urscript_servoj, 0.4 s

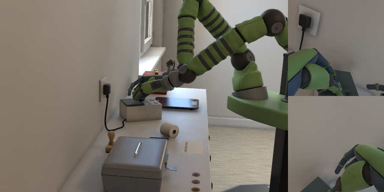R joints 8 30 6 132 39 -66 30, 658 -331 84, 80 10 -59, 20 -97 11, 43, tips 18 0 145, 15 82 144, 7 34 81. L joints -26 58 2 84 111 12 -79, 686 -264 93, -13 -76 -64, -99 17 0, 5, tips 17 -28 146, 15 -61 144, 6 -34 82. Torso joints 385. Camera 1732 1106 539, -59 -77 -25, -79 61 3
servoj([0.1470, 0.5260, 0.0995, 2.3029, 0.6822, -1.1459, 0.5268]) # right
rq_move(162) # right
set_thumb([0.018, 0.000, 0.145]) # right
set_index([0.015, 0.082, 0.144]) # right
set_middle([0.007, 0.034, 0.081]) # right
servoj([-0.4596, 1.0169, 0.0327, 1.4627, 1.9446, 0.2048, -1.3789]) # left
rq_move(245) # left
set_thumb([0.017, -0.028, 0.146]) # left
set_index([0.015, -0.061, 0.144]) # left
set_middle([0.006, -0.034, 0.082]) # left
set_torso([0.385])

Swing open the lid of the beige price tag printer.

servoj([0.1577, 0.5727, 0.0896, 2.3047, 0.6506, -1.1772, 0.5605]) # right
set_thumb([0.015, -0.001, 0.145]) # right
set_index([0.015, 0.081, 0.144]) # right
set_middle([0.007, 0.033, 0.081]) # right
servoj([-0.4623, 1.0268, 0.0233, 1.4570, 1.9543, 0.2128, -1.3857]) # left
rq_move(255) # left
set_thumb([0.015, -0.028, 0.144]) # left
set_index([0.016, -0.053, 0.144]) # left
set_middle([0.006, -0.034, 0.083]) # left
